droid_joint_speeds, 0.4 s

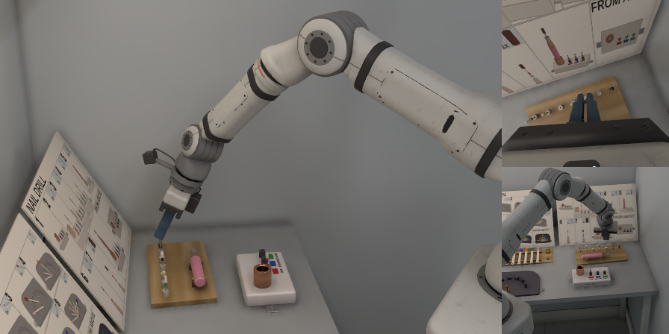R joints 4 60 75 29 26 125, 798 -6 87, 38 19 -91, 45 -89 0, 5. Torso joints 567. Camera -39 972 724, 49 -79 -36, -85 -53 0

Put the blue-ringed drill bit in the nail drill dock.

[0.01, -0.05, 0.06, 0.02, 0.00, -0.04, 1.00, 0.000]
